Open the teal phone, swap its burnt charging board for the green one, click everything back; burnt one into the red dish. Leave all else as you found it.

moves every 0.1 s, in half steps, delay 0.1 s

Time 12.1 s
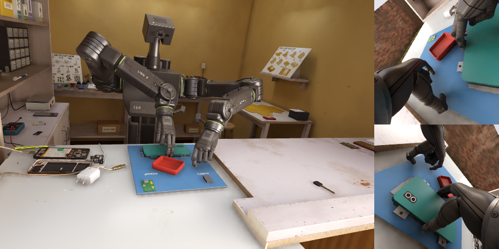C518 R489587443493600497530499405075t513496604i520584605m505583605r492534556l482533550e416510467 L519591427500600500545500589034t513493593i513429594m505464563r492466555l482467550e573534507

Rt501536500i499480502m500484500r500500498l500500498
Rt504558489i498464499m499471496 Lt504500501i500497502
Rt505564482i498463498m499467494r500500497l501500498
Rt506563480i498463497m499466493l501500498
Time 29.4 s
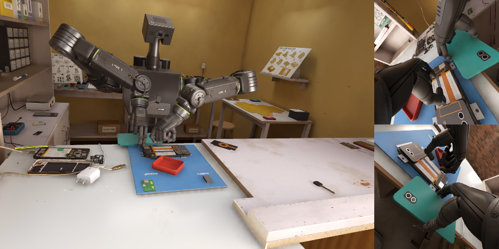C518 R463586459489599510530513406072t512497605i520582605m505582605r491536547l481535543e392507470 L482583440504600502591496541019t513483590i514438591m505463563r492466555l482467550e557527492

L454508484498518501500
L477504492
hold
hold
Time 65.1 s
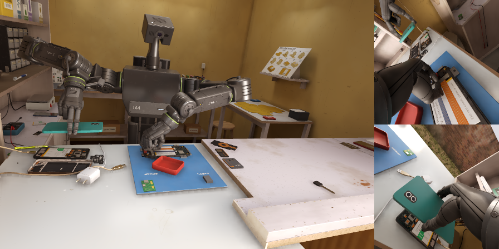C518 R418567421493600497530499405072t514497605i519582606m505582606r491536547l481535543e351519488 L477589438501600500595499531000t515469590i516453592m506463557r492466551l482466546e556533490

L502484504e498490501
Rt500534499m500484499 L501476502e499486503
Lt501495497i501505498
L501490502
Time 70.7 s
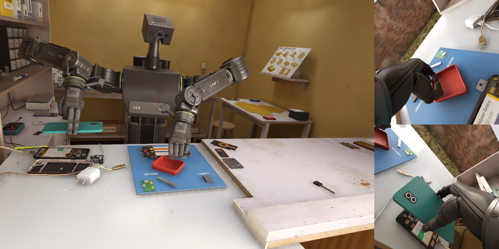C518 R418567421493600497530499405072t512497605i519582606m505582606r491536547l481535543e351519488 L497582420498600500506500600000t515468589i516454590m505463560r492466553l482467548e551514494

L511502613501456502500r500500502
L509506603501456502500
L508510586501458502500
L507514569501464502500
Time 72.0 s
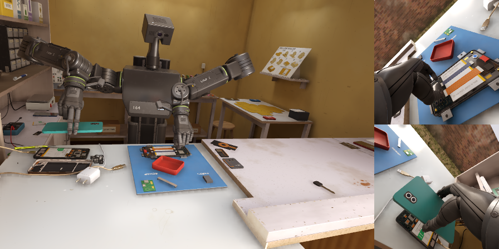C518 R418567421493600497530499405072t512497605i519582606m505582606r491536547l481535543e351519488 L499586443496600499469500595003t515472590i515449591m505463562r492466555l482467550e555512499

L503520501e494506492
L501516502
L501510502
L501506502
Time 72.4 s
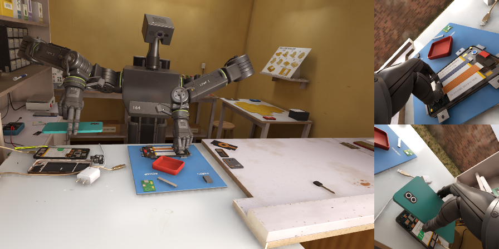C518 R418567421492600497530499405072t512497605i519582606m505582606r491536547l481535543e351519488 L499589443496600499469500595003t515472590i515449591m505463562r492466555l482467550e554513498

hold
hold
Lt500495500i501505500
Lt500495501
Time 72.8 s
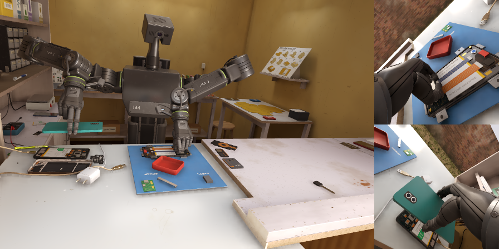C518 R418567421493600497530499405072t512497605i519582606m505582606r491536547l481535543e352519488 L499590443496600499469500595001t515471590i515450592m505463562r492466555l482467550e554513497

Lt500495501
Lt500499500i500501499
Rt502535499i500482501 Lt501496497i501505497m500500499r499500499l500500499
Lt501493495i501508495m500500497r500500497l501500498
Lt501491495i501509495
Lm500500497l501500498
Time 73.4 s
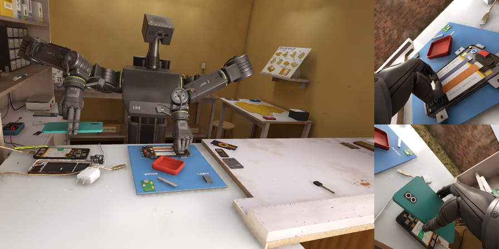C518 R418567421493600497530499405072t512497605i520582606m505582606r491536547l481535543e352519488 L499590443496600499469500595000t514470590i515452592m505463559r492466553l483467548e554513497

Li502509495m500500497r500500498l501500498
Lr500500498
Lm500500497r500500498l500500498
hold
Rt503535499i498482501 Lm500500498r499500498l500500498
Lm500500498r499500498
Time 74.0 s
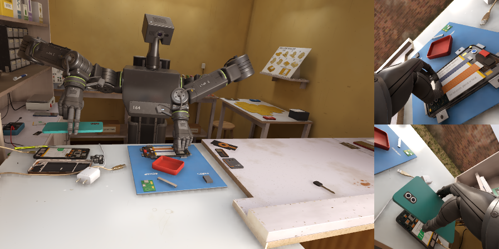C518 R418567421492600497530499405072t512497605i520582606m505582606r491536547l481535543e352519488 L499590443496600499469500595000t515470590i516452592m505463556r492467551l483467546e554513497

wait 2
L501500502m500499499r500499499l500499499
L501498502
L501496502
hold
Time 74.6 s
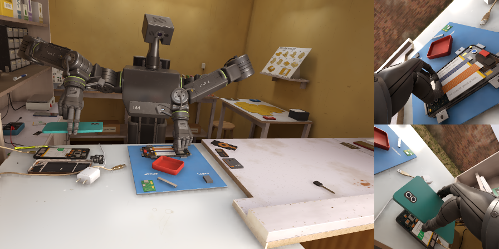C518 R418567421492600497530499405072t513497605i519582606m505582606r491536547l481535543e352519488 L499590443496600499469500595000t515470590i516452592m505462553r492466548l482466544e554513498

hold
L499496503m500500499r500499499l500499499
hold
L499494503
hold
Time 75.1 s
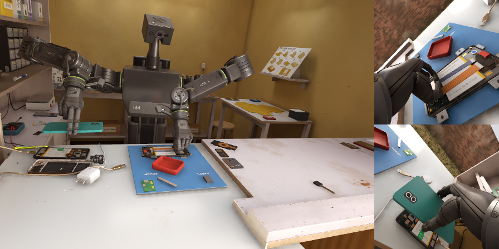C518 R418567421493600497530499405072t513497605i519582606m505582606r491536547l481535543e351519488 L499589443496600499469500595000t515469590i516452592m505462552r492465547l482465543e554513498

L501496502
hold
Rt501535498
L502496504
hold
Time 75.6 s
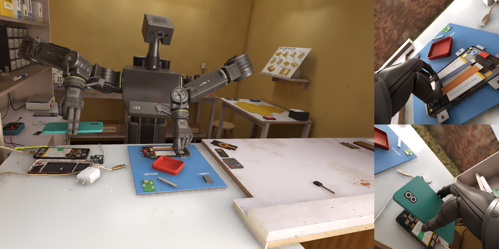C518 R418567421493600497530499405072t513497605i519582605m505582606r491536547l481535543e351519488 L499589443496600499469500595000t515469590i516452592m505462552r492465547l482465543e554512498

hold
L501498502
L501496502
hold
L501492502
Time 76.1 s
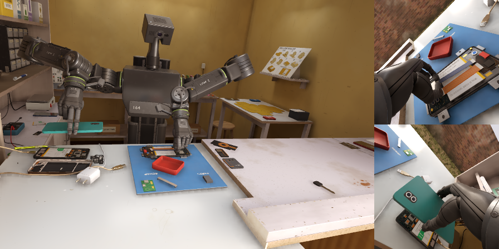C518 R418567421493600497530499405072t513497605i519582605m505582606r491536547l481535543e351519488 L499588443496600499469500595000t515469590i516452592m505462552r492465547l482465543e554512498

L501490502
Lt502490494r500499499
L501494502
hold
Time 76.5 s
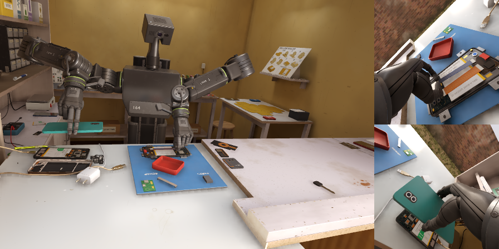C518 R418567421493600497530499405072t513497605i519582605m505582606r491536547l481535543e351519488 L499587443496600499469500595000t515469590i516452592m506462552r492464547l482465543e554512498

Rt500535498i500482501
hold
hold
L516484497500498500500
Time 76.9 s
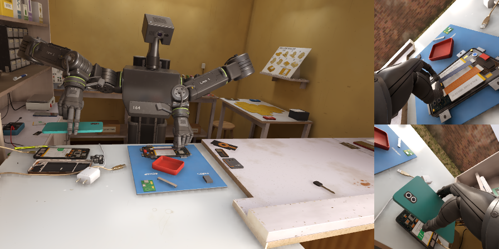C518 R418567421493600497530499405072t512497605i520582605m505582606r491536547l481535543e351519488 L499587443496600499469500595000t515469590i516452592m506462552r492464547l482465543e555512499

L533470490500496500500
L563470480500492500500
L586482472500490500500
L593506469500488500500e550536527
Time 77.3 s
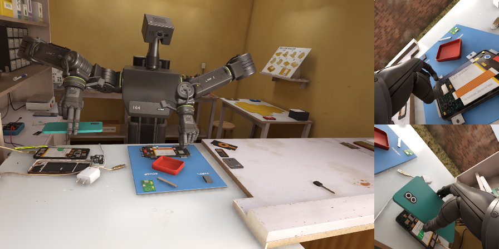C518 R418567421493600497530499405072t512497605i520582605m505582606r491536547l481535543e351519488 L507583440496600499465500594000t515469590i516452592m506462552r492464547l482465543e560512503

L586526472500490500500e544546516
L562540483499492498500
Rt503535499 L537540491
L516530497
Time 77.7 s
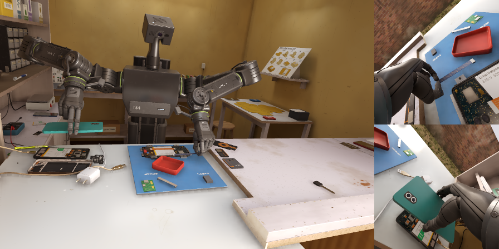C518 R418567421492600497530499405072t512497605i520582605m505582606r491536547l481535543e351519488 L519588436496600499461500592000t515469590i516452592m505462552r492464547l482465543e566519505

L506518500498498501500
L501510502
Lt502492496i500506497
Lt501497499i500502499
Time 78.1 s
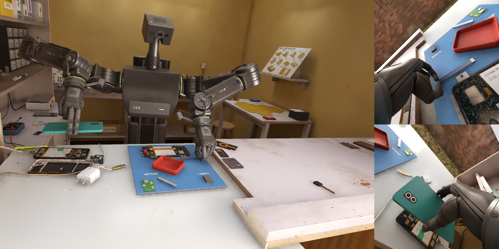C518 R418567421492600497530499405072t513497605i520582605m505582606r491536547l481535543e351519488 L520591435496600498460500592000t515469590i516452592m505462552r492464547l482465543e566520505

Lt500501500i500499500
Lt500502500
Lt500503500i500498500
Lt500502500i500497500m500500501r500500501l500500501
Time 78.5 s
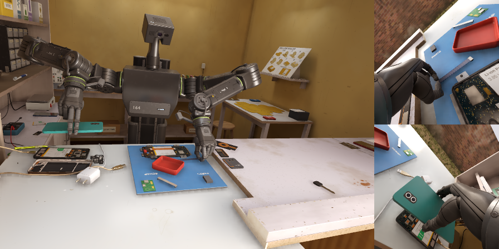C518 R418567421492600497530499405072t513497605i520582605m505582606r491536547l481535543e351519488 L519591435496600498460500592001t515471590i516451592m505462552r492464547l482465543e566520505

Li499498500m500501505r500500503l500500502
Lm500500506r500503504l500501503
Lm500500505r500502505l501502505
Lm500500505r500501502l500501503
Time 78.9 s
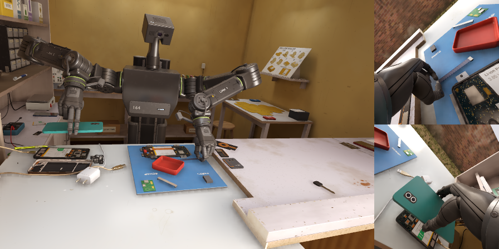C518 R418567421492600497530499405072t513497605i520582605m505582606r491536547l481535543e351519488 L519591435496600498460500592003t515472590i515449592m506463558r492466551l482466546e566520505

Lm500501504r500500502l500500503
Lr500500502l500500501
Lm500500502l500500501
Lr500500502l500500501
Rt503536498i498482501 Lr500500502
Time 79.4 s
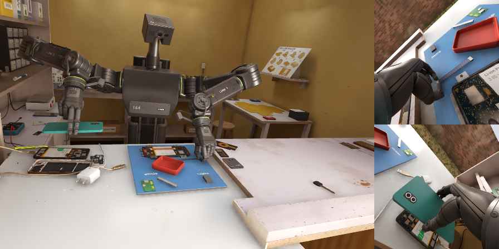C518 R418567421492600497530499405072t513497605i520582605m505582606r491536547l481535543e351519488 L519591435496600498460500592003t515472590i515449592m506463562r492466554l482467549e566520505

L501496502l501500501
L501490502
L494478507t500502500i500498500
L483462511500502500500
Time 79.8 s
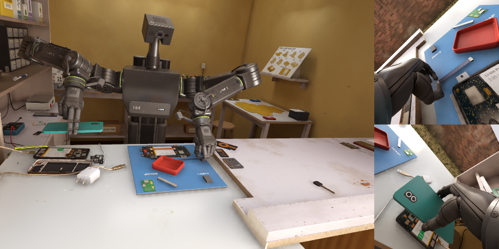C518 R418567421492600497530499405072t514497605i519582605m505582606r491536547l481535543e351519488 L519590436496600498460500592003t515472590i515449592m506463562r492466555l482467550e566520505

L463456524500506500500
L436458538500508500500e475468493
L416470548500510500500e464466482
L408486554500510500500e456470473
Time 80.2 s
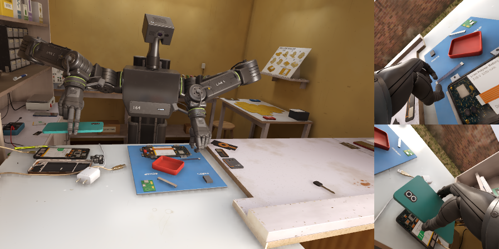C518 R418567421492600497530499405072t514497605i519582605m505582606r491536547l481535543e351519488 L510583441496600498463500593006t515474590i515447592m506463562r492466555l482467550e563515505

Rt500535498i499481501 L415502551502510499500
L435514541502508499500
L457518527500506500500
L478512516
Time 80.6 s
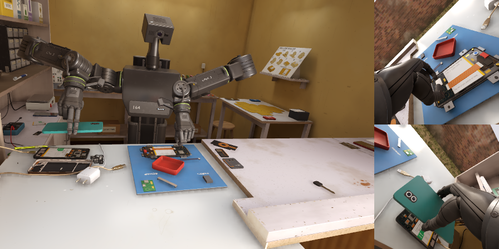C518 R418567421493600497530499405072t513497605i519582605m505582606r491536547l481535543e352519488 L498584447497600499468500595006t515474590i515447592m506463562r492466555l482467550e557512500

hold
hold
L501500502
hold
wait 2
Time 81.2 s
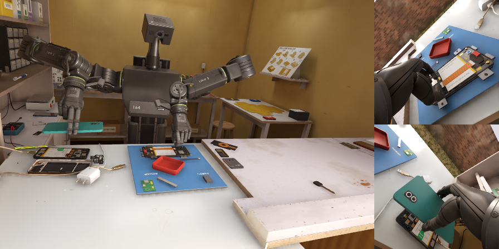C518 R418567421493600497530499405072t513497605i519582605m505582606r491536547l481535543e351519488 L497585448496600498469500595006t515474590i515447592m506463562r492466555l482467550e556513499

L501508502
L501518502500502500500
L501524502
Rt499535498 L501522502
L501516502
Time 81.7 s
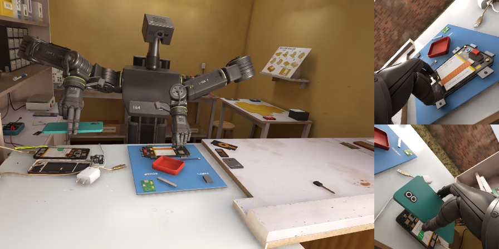C518 R418567421493600497530499405072t513497605i519582605m505582606r491536547l481535543e351519488 L497588448496600499469500595006t515474590i515447592m506463562r492466555l482467550e556515498

L501512502
hold
hold
Rt503535498 Li499500500
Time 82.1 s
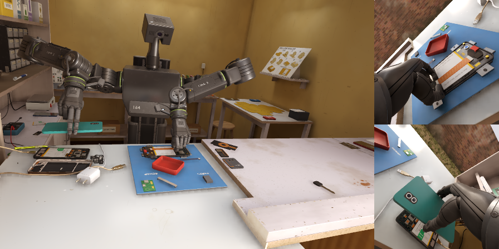C518 R418567421493600497530499405072t511497605i519582605m505582606r491536547l481535543e351519488 L497590448496600498470500595006t515474590i515448592m506463562r492466555l482467550e556515497

Lt500494500i500505500
hold
Lt500501500
Lt500499499i500501499
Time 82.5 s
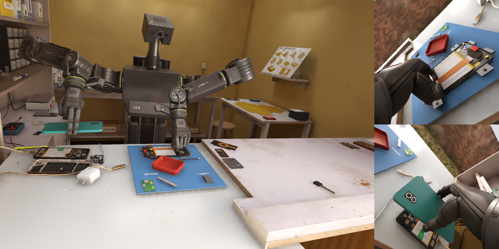C518 R418567421493600497530499405072t512497605i519582605m505582606r491536547l481535543e351519488 L497590448496600498470500595003t514472591i515450592m506463562r492466555l482467550e556515497

Lt501496497i501504497m500500498r500500499l500500499
Li501503498m500500497r500500498l500500498
hold
Lt500495498i500504498m500500497r500500498l500500498
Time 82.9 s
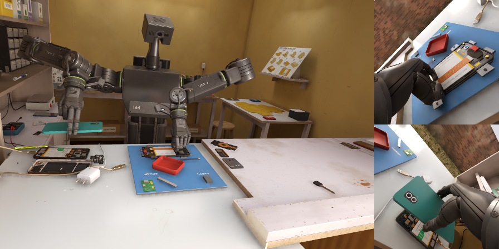C518 R418567421492600497530499405072t512497605i519582605m505582606r491536547l481535543e352519488 L497590448496600498470500595003t515473590i515450591m506463559r492467553l482467548e556516497

Lt500494498i500505498r500500498l500500498
Li501506498m500500497r500500498
Lt501493497i501506497r500500498l500500498
Lt501492497i501507497m500500498r500499498
Rt503536498m500484498 Lt501491496i501508496m500500498l500499498
hold
Lt501490495i502509495m500500498r500499498
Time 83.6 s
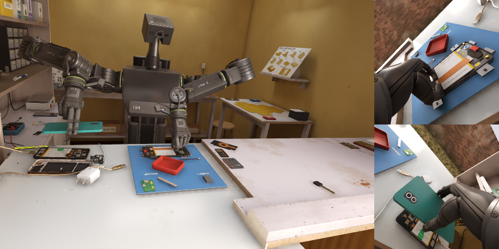C518 R418567421493600497530499405072t512497605i519582605m505582606r491536547l481535543e352519488 L497590448496600498470500595003t515473590i515450591m506463555r492466550l482466545e556515497

hold
Lm500499498l500499499
hold
L501498502r499499499
L501496502
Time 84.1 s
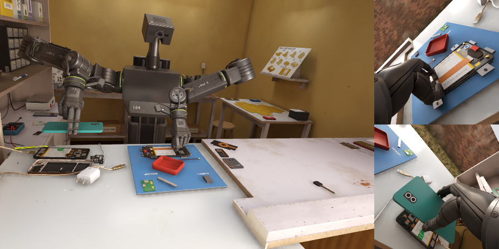C518 R418567421492600497530499405072t513497605i519582605m505582605r491536547l481535543e352519488 L497590448496600498469500595004t515473590i516450591m506462553r492465548l482465543e556515497

L501492502
L501486502
L499478503
L500482504
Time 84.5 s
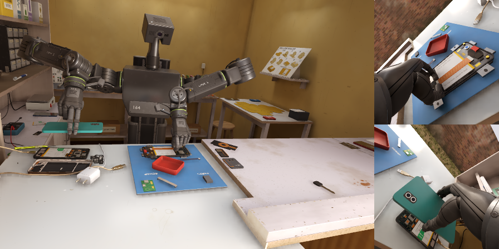C518 R418567421492600497530499405072t513497605i519582605m505582605r491536547l481535543e351519488 L497589448496600498470500595004t515473591i516450591m506462553r491464548l482465543e556515498

hold
hold
hold
L510482493500506500500
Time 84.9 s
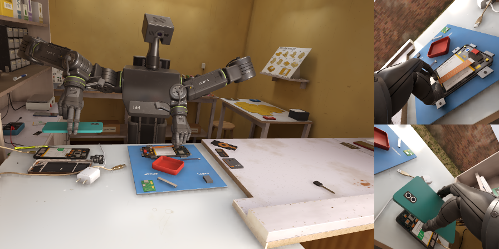C518 R418567421493600497530499405072t513497605i519582605m505582605r491536547l481535543e351519488 L497587448496600498470500595004t515473591i516450591m506462553r491464548l482465543e557514498

L521466483500514500500e520490526
L536460467500526500500
L548466454501536502500
L562474441501542502500
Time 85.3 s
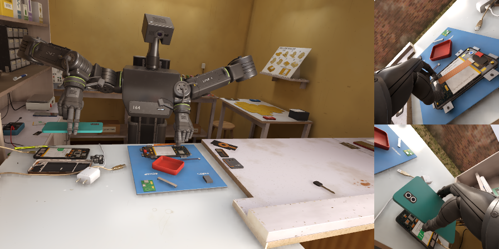C518 R418567421493600497530499405072t513497605i519582605m505582605r491536547l481535543e351519488 L500582444496600499479500598004t515473591i516450591m506462553r491464548l482465543e561514504

L571482431498546501500
L579492425498546501500
L580502423497546499500e526536511
L578512424497546499500e517538499
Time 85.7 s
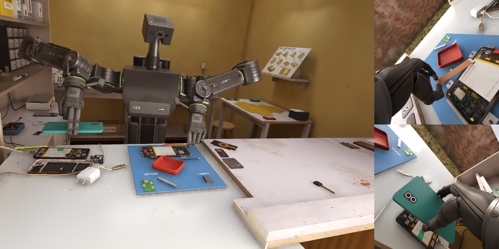C518 R418567421493600497530499405072t513497605i519582605m505582605r491536547l481535543e351519488 L512580433496600501505499600004t515473591i516450591m506462553r491464548l482465543e568520508

L574518428497546499500
L566528435498546501500
L555536446498544501500
L541542463497534499500
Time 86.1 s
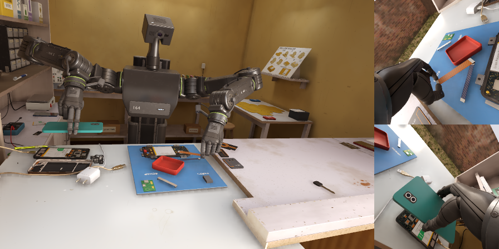C518 R418567421492600497530499405072t513497605i519582605m505582605r491536547l481535543e351519488 L524583420496600503531499595004t515473591i516450591m506462553r491464548l482465543e570528506

L526542478497522499500
L511532491497512499500
L504520498
hold
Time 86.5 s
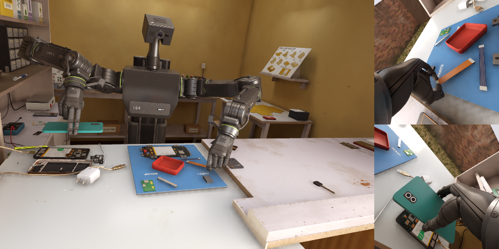C518 R418567421492600497530499405072t513497605i519582605m505582605r491536547l481535543e351519488 L529590416496600502543500590004t515473591i516450591m506462553r491464548l482465543e570533504

Lt501492497i500507497
Lt500497499i500502499
Lt500501500i500499500
Lt500502500
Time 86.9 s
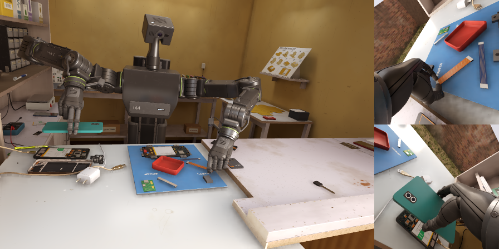C518 R418567421492600497530499405072t513497605i519582605m505582605r491536547l481535543e351519488 L529591416496600502543500590004t515473591i515450592m506462553r491464548l482465543e570534504

Lt500503500i500498500
Li500497500m500501503r500500501l500501502
Lt500501500m500500505r500500503
Li499498500m500500505r500500504l501502504
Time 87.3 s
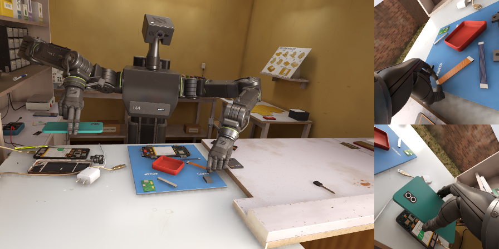C518 R418567421492600497530499405072t513497605i519582605m505582605r491536547l481535543e351519488 L529591416496600502543500590007t514475591i515447591m506463555r491464549l482465545e570534504

Lm500500505r500502505l500501503
Lm500501504l500500503
Lm500501504r500501503l500500502
hold
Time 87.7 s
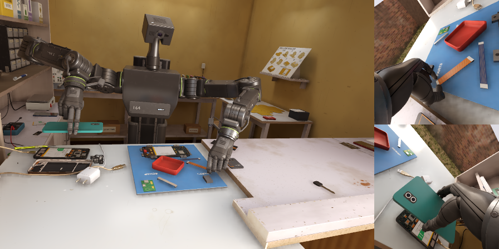C518 R418567421492600497530499405072t513497605i519582605m505582605r491536547l481535543e351519488 L529591416496600502543500590007t514475591i515446592m506464561r491466554l482466548e570534504

Lr500500502
Ll501500501
hold
L501496502
L501490502l500501501
L493480505500504500500
L478470509500510500500
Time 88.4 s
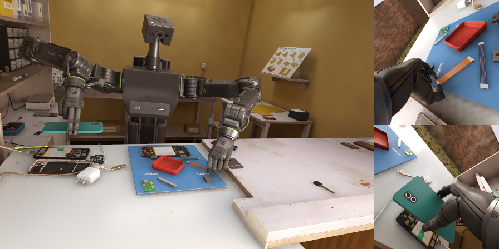C518 R418567421492600497530499405072t513497605i519582605m505582605r491536547l481535543e351519488 L529590416496600502544500590007t514475591i515446592m506464562r491466556l482467550e570533504

L457466516500520500500i500501500e491484493
L434466523497532499500t500497499i500503499m500500499r500500499l500500499
L412470528497540499500t500498500i500502500m499500500r501500500l501500500
L395478533497544499500t500498499i500502499
